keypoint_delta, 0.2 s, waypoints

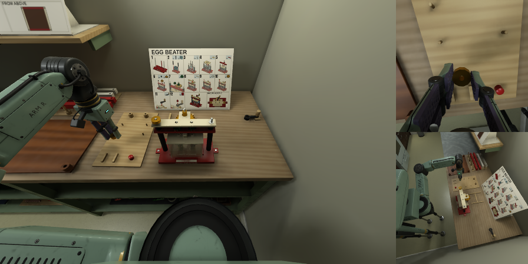R -340 397 347, 0 100 0, 99 0 -17, 27. Base. Head 0 48. Camera 474, 0 74 67, 100 0 0

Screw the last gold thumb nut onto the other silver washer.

R543466510511500494489500507 B500500500 E500500
